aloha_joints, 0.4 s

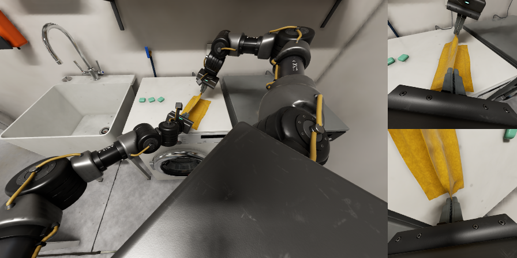R joints 111 75 -118 97 -65 -6 4, 511 -580 86, 34 -7 -94, 90 29 31, 2. L joints 72 -19 -100 81 -14 -40 -106, 436 -363 86, 39 -81 -44, -92 -31 -26, 2. Torso joints 717. Camera 101 -56 555, 42 -45 -79, -73 -68 0
[1.258, -0.339, -1.752, 1.417, -0.244, -0.696, -1.853, 0.02, 1.946, 1.314, -2.055, 1.696, -1.136, -0.111, 0.071, 0.02, 0.717]

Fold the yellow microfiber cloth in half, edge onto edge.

[1.251, -0.353, -1.759, 1.432, -0.243, -0.726, -1.847, 0.00, 1.947, 1.346, -2.046, 1.720, -1.147, -0.121, 0.062, 0.00, 0.717]
